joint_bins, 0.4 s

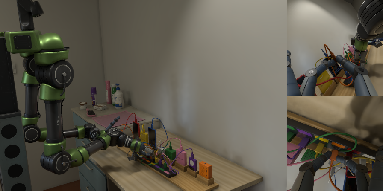R joints -22 -12 108 -65 -63 -67, 540 -174 54, 70 -1 -71, -34 88 -34, 54, tips 0 -16 147, 12 102 130, -12 8 141. L joints 0 -17 102 81 -78 -45, 449 11 153, 62 -73 30, -46 -64 -61, 48, tips 0 10 146, 12 -103 128, -12 -6 144. Torso joints 583. Base. Camera -201 -1519 748, 46 86 -23, 88 -48 -5

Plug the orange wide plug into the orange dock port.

130 127 134 131 127 122 80 128 128 128 128 128 128 128 128 128 128 128 128 128 128 128 65 128 128 128 128 128 128 128 128 128 128 128 128 128
